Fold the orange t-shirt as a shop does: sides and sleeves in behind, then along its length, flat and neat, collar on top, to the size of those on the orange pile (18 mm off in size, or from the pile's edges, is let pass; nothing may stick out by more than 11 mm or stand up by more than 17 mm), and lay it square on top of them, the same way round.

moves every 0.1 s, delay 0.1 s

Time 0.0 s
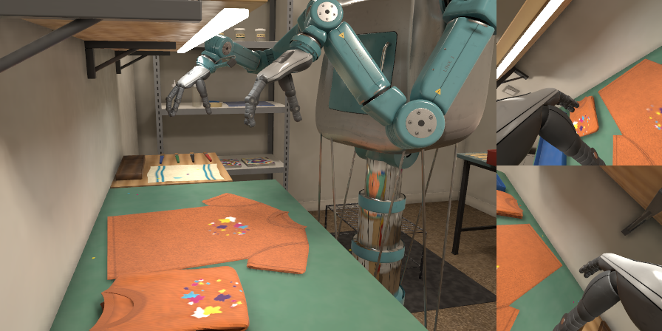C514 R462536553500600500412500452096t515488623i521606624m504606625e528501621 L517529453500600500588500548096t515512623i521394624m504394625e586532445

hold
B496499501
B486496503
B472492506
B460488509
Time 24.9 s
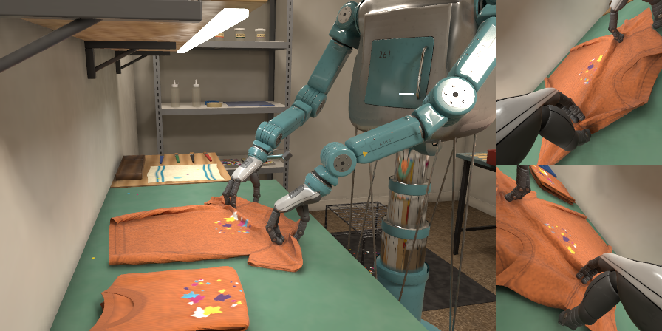C514 R502603534500600500418499443067t515505625i522587625m504587625e561533606 L529603470502600500600498501022t516467623i521434625m504427624e617523474

R500497500500500500500m501500500 L500497500500500503500m500502500
R500494500499500501500 L501494500500500504500t500502500m500502500
R500491500i499500500m500501500 L501492500
R500491500 L500491500500500501500t500506500i501499500m500502500
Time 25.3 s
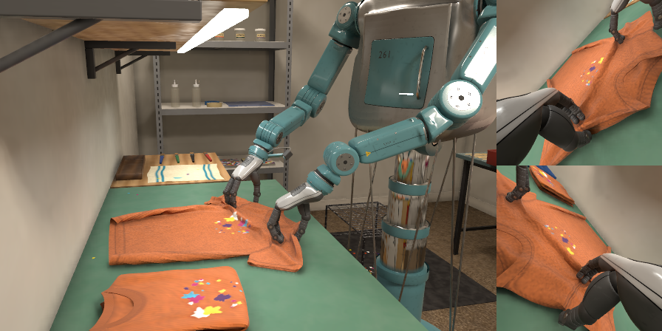C514 R503601534499600499418498443067t515505625i522588625m505587625e561533607 L530601470499600500600501501024t515470624i521432625m504429625e619524473

R499492500m499501500 L499492500t500511501i501493500m500496500
R499494500 L500494500t500516501i500488500m500490500
Rm500501500 L500497500t500514500i500488500m500489500
L500499500t500509500
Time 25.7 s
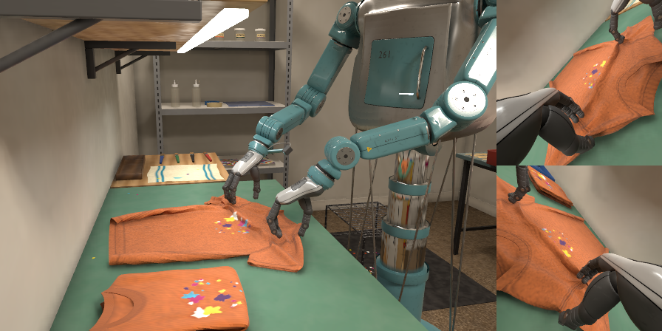C514 R502598534499600499418498443068t515505625i521588625m504588625e561533608 L529598470498600500600502501043t515482625i521424625m504424625e622525472

hold
hold
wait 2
R501499500t500503500i500494501m500496500 L501500500t500495500i500504500m500504500
R502500500500499500500t500509500m500490500 Lt500491500m500502500
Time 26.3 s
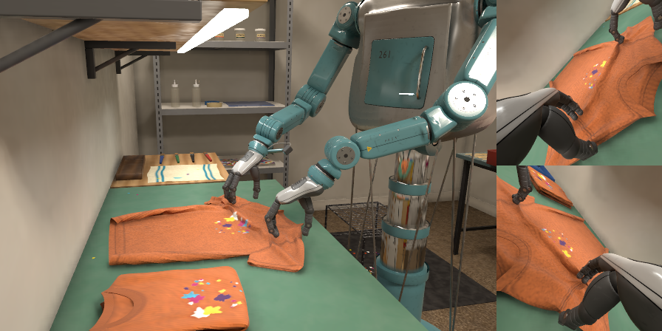C514 R502598534499600499418498443068t515505625i521588625m504588625e561533608 L529598470498600500600502501055t515488624i521419625m504419625e622525471

R503500501500498500500t500511500i500494500m500490500 L502500501t500497500i500502500
R504500502500498500500t500503500i500496500m500495500 L502501501500501500500t500495500i500503500m500501500
R504501502500498500500t500503500i500496500m500497500 L503501501t500501500i500501500m500502500
R504501501500498500500t500499500i500499500m500499500
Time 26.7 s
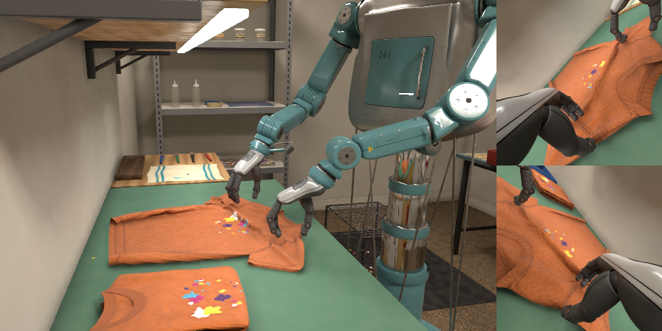C514 R504598534499600499419498441051t515513625i521581626m504579625e561533609 L530598471498600500600502501045t515482624i521423625m504421625e622525471

R503501501500497500500t500508499i500495499m500497499 L502501501500501500500
R503501501500497500500t500501500i500498500m500499500 L502501501
R502502501500498500500t500505500i500496500m500498500
R502502500500498500500t500499500i501500500m500500501 L501501500500501500500
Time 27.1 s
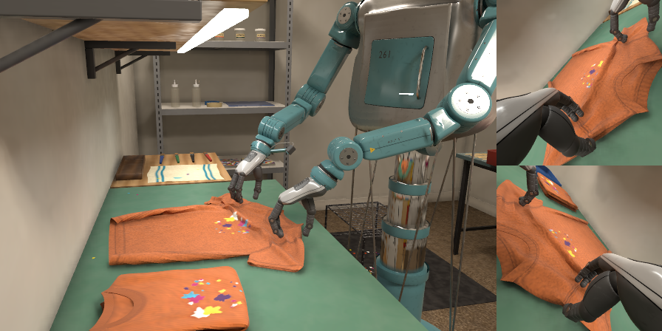C514 R505598535499600499422498438045t516517624i521577625m504577625e561533611 L531599471498600500600502500045t515483624i521423625m504423625e623526471

R501503500 L500503500
R500503500i500501500m500501500 L500504500
R500504500 L500505500
R500506500 L500506500
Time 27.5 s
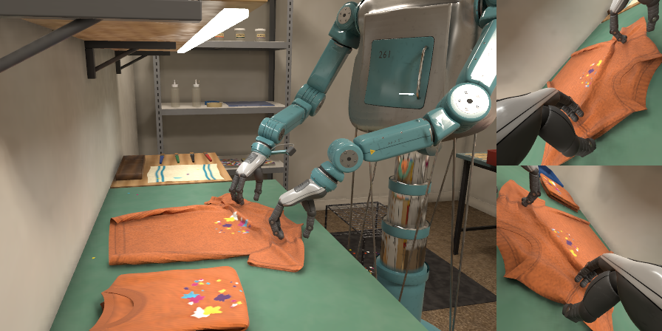C514 R505600535499600499422498437045t515517624i521577625m504577626e561532611 L531600471498600500600502499045t515483624i521423625m504423625e623526471

R500506499 L500506500
R500506499 L500506500
R500505500 L500505500
R500505501 L500504500
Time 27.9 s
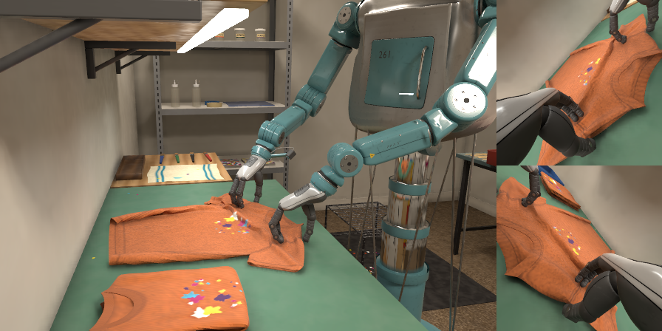C514 R505602535499600499422498437046t515516624i521577625m504577625e562533610 L531603471498600500600502499045t515483624i521423625m504423625e622526472

L500503500
hold
L500502500500500500500
Li500499500m499499501
Rt500503500i500497500m500498500 Lt500497500i500502500m499502501
R499502499t500505500i500495500m500495500 L499502500t500495500i500505500m500504500
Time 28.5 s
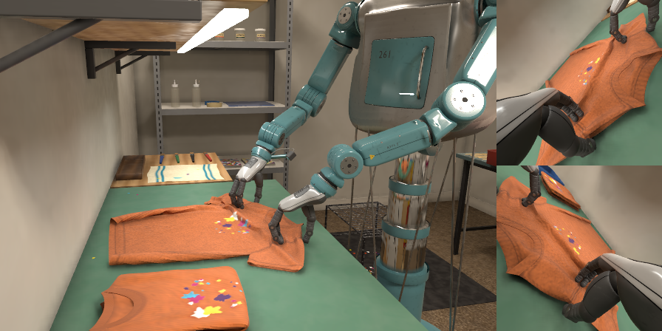C514 R505603535498600498423498437046t515516624i521577625m504577625e562533609 L531603471498600500600502499045t515484624i521424625m504423625e621525473

R497502498 L498502500m500505500
R497502498t500505500i500495500m500495500 L497502500t500495500i500504500m500505500
R498502499t500504500i500495500m500495500 L497502500t500495500i500505500m500505500
R498502499t500504500i500495500m500496500 L497502500m500505500
